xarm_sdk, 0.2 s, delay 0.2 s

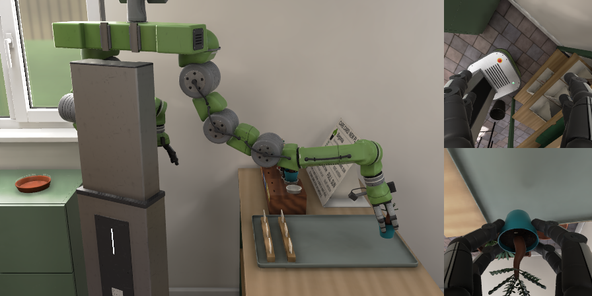R 203 -807 107, 10 -33 -94, 95 30 0, 36, tips 19 -25 146, 18 27 147, -18 27 146, -18 -26 146. L 340 149 117, 0 0 -100, 87 -49 0, 126, tips 18 74 147, 18 -74 147, -18 -74 147, -18 74 147. Base. Camera -1218 -906 797, 86 41 -31, 43 -90 -1
right.set_servo_cartesian([203.0, -806.8, 107.2, -179.9, 20.1, 107.6])
right.set_gripper_position(242)
right.move_thumb(19.1, -25.3, 146.4)
right.move_index(18.4, 26.7, 146.7)
right.move_middle(-18.4, 27.1, 146.3)
right.move_ring(-18.4, -26.4, 145.9)
left.set_servo_cartesian([339.6, 149.2, 117.4, 180.0, 0.0, 60.7])
left.set_gripper_position(850)
left.move_thumb(18.4, 74.0, 146.6)
left.move_index(18.4, -74.0, 146.6)
left.move_middle(-18.4, -74.1, 146.5)
left.move_ring(-18.4, 74.1, 146.5)
base.move(0.0, 0.0, 0.0)

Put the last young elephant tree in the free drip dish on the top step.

right.set_servo_cartesian([237.9, -737.1, 135.9, -179.8, 19.6, 125.7])
right.set_gripper_position(141)
right.move_thumb(18.0, -13.0, 142.4)
right.move_index(18.4, 10.1, 141.4)
right.move_middle(-18.4, 10.8, 141.1)
right.move_ring(-18.4, -11.4, 141.9)
left.set_servo_cartesian([339.6, 149.3, 117.4, 180.0, 0.1, 60.7])
base.move(-0.2, 0.0, 0.0)
